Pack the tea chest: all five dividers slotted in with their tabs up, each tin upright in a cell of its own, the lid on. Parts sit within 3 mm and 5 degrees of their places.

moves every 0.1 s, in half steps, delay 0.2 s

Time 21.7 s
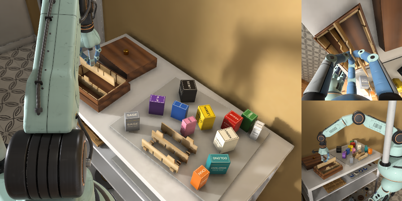C545 R449678477504600497598495483000t500494645i509506646m495503646e455572403

R499510497
R500510500
R500510500
R500510500
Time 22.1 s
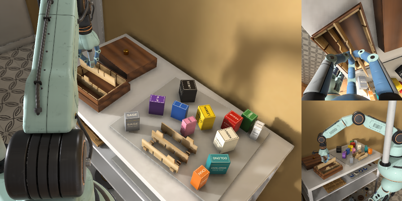C545 R448680476508600498599492486000t500494645i509506646m495503646e454572403

R497508501
R497506503
R499504502502500501500
R500504500
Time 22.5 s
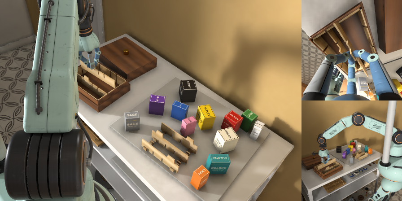C545 R448682477508600498599492486000t500494645i509506646m495503646e454574404

R501504498503500503500
R501504498503500503500
R503506499503500503500
R503506499
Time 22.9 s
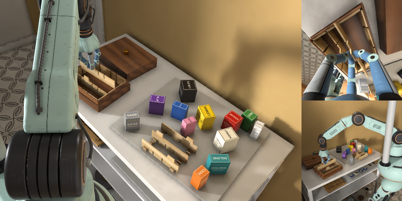C545 R448683477506600499599494485000t500494645i509506646m495503646e454574404

R503504499
hold
hold
hold
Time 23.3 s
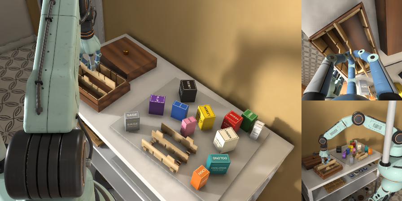C545 R449684476505600500599495485000t500494645i509506646m495503646e455573404

R501508498502500501500
R501516498
R500522500
R500524500
R500526500
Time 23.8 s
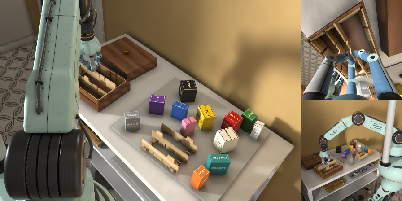C545 R449686476505600501599496485000t500494645i509506646m495503646e455574404

R500524500
R500520500
R500514500
hold
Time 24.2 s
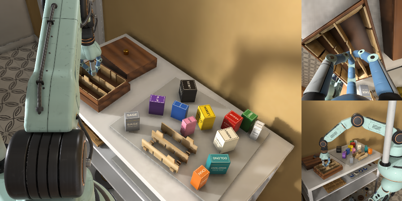C545 R449691476505600501599496485000t500494645i509506646m495503646e455577405

R500502500
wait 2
Rt500510495i486491492m513493492
Rt500499500i499500500m501500500
Rt500498500i502501500m498501500
Rt500496500i503502500m497502500
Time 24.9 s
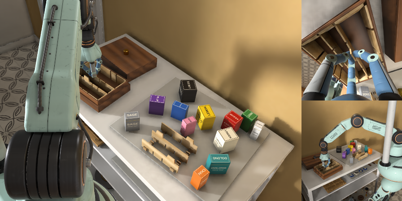C545 R449693476505600501599496485000t500494645i509506646m495503646e455578405

Rt500493500i506503499m493505500
Rt500493500i506503499m493505500
Rt500494501i504501500
Ri500499500
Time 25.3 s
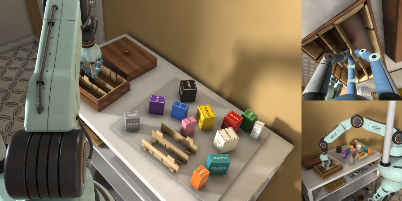C545 R449693476505600501599495485006t500490646i512508647m492504646e455578405

hold
Rt500499500
hold
hold
R501470498
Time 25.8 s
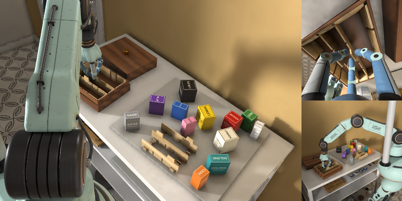C545 R449693476505600501599495485018t500483646i515509646m485509646e455578405

R505444494499496502500
R525442468500482500500
R550454441498468499500
R570472422498452499500
